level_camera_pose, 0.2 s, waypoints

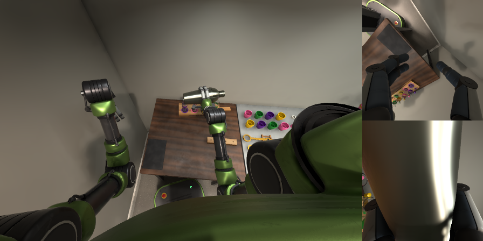R 120 595 544, -17 0 99, 0 -100 0, 35, tips 0 -36 143, 12 16 143, -12 17 143. L -326 563 365, 0 100 0, -66 0 75, 56, tips 0 37 146, 12 -35 146, -12 -35 146. Base. Head -15 60. Camera 885, 0 87 50, 100 0 0
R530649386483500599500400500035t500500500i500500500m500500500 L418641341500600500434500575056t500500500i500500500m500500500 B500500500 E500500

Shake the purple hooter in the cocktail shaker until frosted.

R518649384474501596500400501020t500536489i500475489m500472488 L419641341500600500434499575056t500500499i500499500m500499500
